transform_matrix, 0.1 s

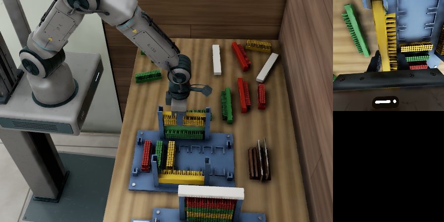R 515 -51 928, -1 0 -100, 7 -100 -1, 33. Base. Camera 636 -889 1928, -13 65 -75, 99 15 -4
matrix: 0.998 0.068 -0.005 0.515 0.068 -0.998 0.005 -0.051 -0.005 -0.005 -1.000 0.928; gripper: 0.033
base: 0.000 0.000 0.000

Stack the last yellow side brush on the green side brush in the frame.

matrix: 0.998 0.068 -0.003 0.515 0.068 -0.998 0.004 -0.051 -0.003 -0.005 -1.000 0.897; gripper: 0.000
